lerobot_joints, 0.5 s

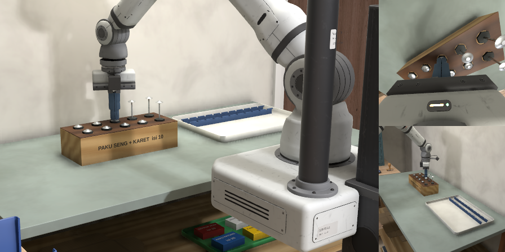R joints -14 43 88 0 48 41, 643 148 94, 1 0 -100, -44 -90 0, 0. Torso joints 574. Base. Camera -813 948 506, 78 -56 -26, -58 -81 0
{"j1.pos": -14.3, "j2.pos": 43.1, "j3.pos": 88.3, "j4.pos": -0.2, "j5.pos": 48.3, "j6.pos": 40.7, "grip.pos": 0, "t1.pos": 574.3, "forward.pos": 0.0, "left.pos": 0.0, "turn_left.pos": 0.0}

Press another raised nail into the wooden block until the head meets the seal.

{"j1.pos": -14.0, "j2.pos": 39.6, "j3.pos": 87.8, "j4.pos": -0.1, "j5.pos": 52.8, "j6.pos": 40.4, "grip.pos": 5, "t1.pos": 573.5, "forward.pos": 0.2, "left.pos": 0.0, "turn_left.pos": 0.0}
